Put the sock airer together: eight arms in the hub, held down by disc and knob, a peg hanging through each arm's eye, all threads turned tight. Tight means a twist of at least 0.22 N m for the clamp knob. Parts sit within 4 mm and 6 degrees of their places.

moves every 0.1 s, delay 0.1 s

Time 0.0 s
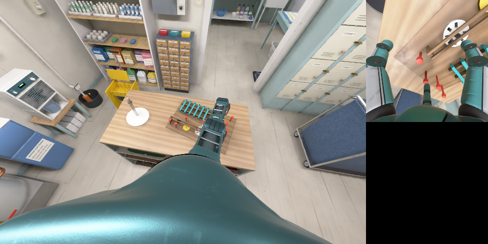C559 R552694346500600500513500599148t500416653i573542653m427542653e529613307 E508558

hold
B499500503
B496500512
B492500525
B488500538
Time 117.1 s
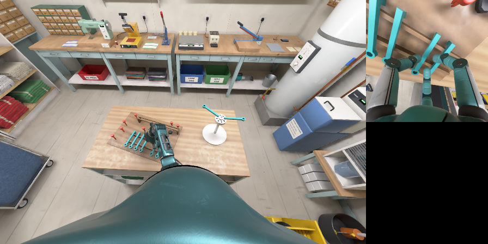C556 R448706345500600499594500467030t500477653i520512652m480511652e487642278 E503555

hold
hold
hold
hold
R501505500
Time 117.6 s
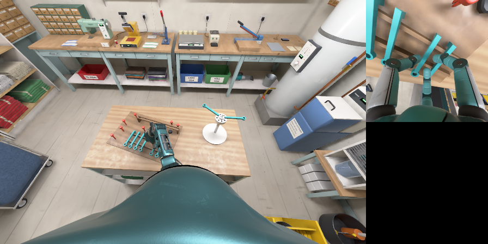C556 R448706345500600499594500467030t500477653i520512652m480511652e487642278 E503555

R501511500
R501515500501500500500
R500516500
R500513500
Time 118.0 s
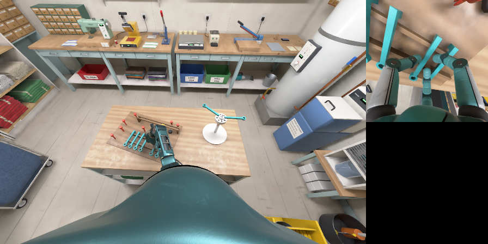C556 R448712345500600500594500467030t500477653i520512652m480511652e487641278 E503555

R500507500
R500503500
hold
hold
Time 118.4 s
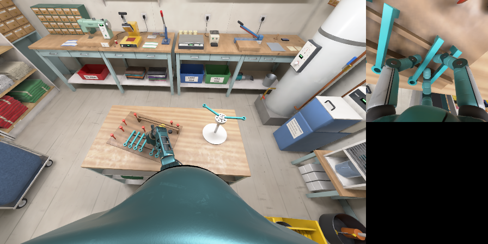C556 R448714345500600500594501467029t500477653i520512652m480511652e487641279 E503555

hold
Rt500509499i498499500m501499500
hold
Rt500507500
Rt500503500
Rt500504500
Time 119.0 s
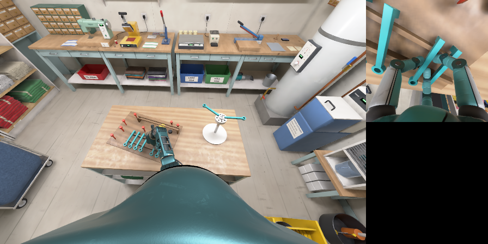C556 R448714345500600500594501467023t500485653i519511652m481511653e487641278 E503555

Rt500505499i499499500m501499500
Rt500506499i498499500
Rt500506498m502499500
Rt500505497i497498500m503498499
Rt500505496i497498499
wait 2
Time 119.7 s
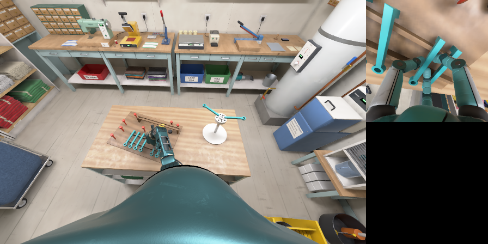C556 R448714345500600500594501467022t500486653i519511653m481511653e487641279 E503555

R500497500
R500493500
R501485501
R505478501
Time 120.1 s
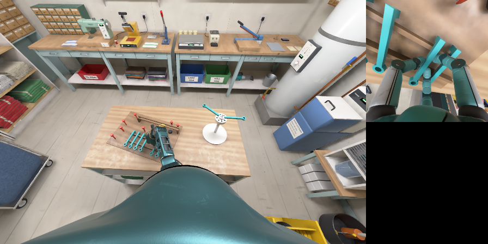C556 R448713345500600500594501467022t500486652i519511653m481511653e487641278 E503555

R518470506500505501500
R533464510499510501500
R544461514499515501500
R551461516499519500500
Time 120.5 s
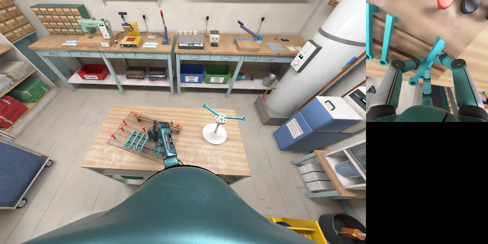C556 R458698348498600500591502458022t500486652i519511653m481511653e492643277 E503555

R553462517499522500500
R553462518499524501500
R553463518499525501500
R554463518499526500500
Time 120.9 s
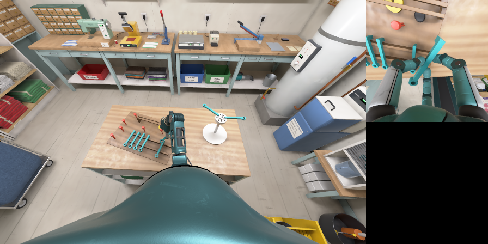C556 R478684354497600500575503434022t500486652i519511653m481511653e497642279 E503555

R555465518499526500500
R556466518499526501500
R557468518499525501500
R557469518498524501500
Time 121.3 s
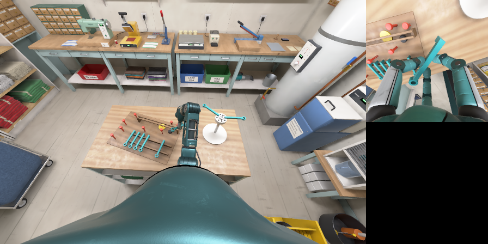C556 R504667363494600500540503408021t500486652i519511653m481511653e507636289 E503555

R558473519498523500500
R560475519499521500500
R559482519499518500500
R554489518499514500500
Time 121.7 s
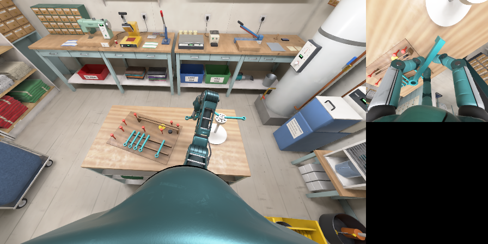C556 R526657370493600500512501401021t500486652i519511653m481511653e516629296 E503555

R540500513500509500500
R524509507501504500500
R509511503501501499500
R501507501
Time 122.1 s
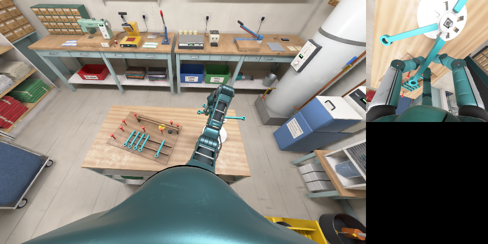C556 R544657376492600500497500400021t500486652i519511653m481511653e524622301 E503555

R499503500500500499500
R499501500
hold
hold
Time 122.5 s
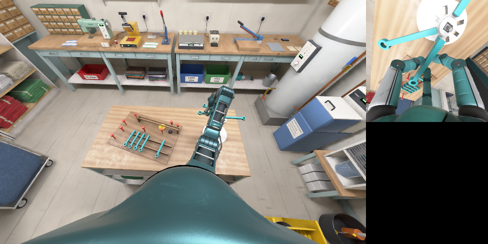C556 R544658376493600500497500400021t500486652i519511653m481511653e524622301 E503555

hold
R499502499498500500500
R498504498495500500500
R499505499
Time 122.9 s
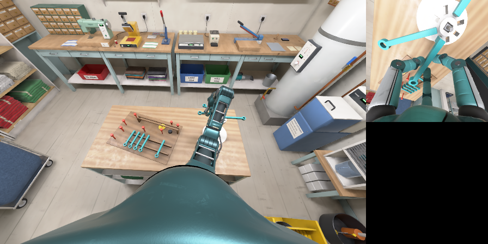C556 R544659376493600498497498400021t500486652i519511653m481511653e524622302 E503555

R500505501
R501504500
R501503499
R501503500
